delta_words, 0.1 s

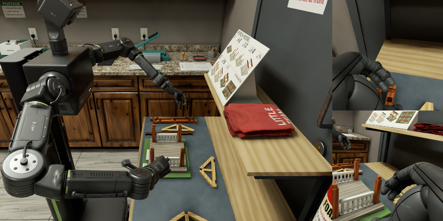R -35 604 634, -14 76 63, 77 -32 56, 34, tips 13 15 104, 20 62 105, 5 63 105, -8 33 55, -18 33 50. L 99 654 1222, 29 80 -53, -84 -6 -54, 27, tips 12 -19 104, 20 -59 105, 5 -59 105, -8 -34 55, -18 -33 50. Base. Camera 812, 0 50 87, 100 0 0

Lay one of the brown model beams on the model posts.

R left 1 down 1 ccw 1 close 1t500500500i500500500m500500500r500500500l500500500 L right 4 down 12 away 12 tipaway 1 ccw 11 tipleft 3 open 1t500500500i500499500m500500499r500500500l500500500 B500500500
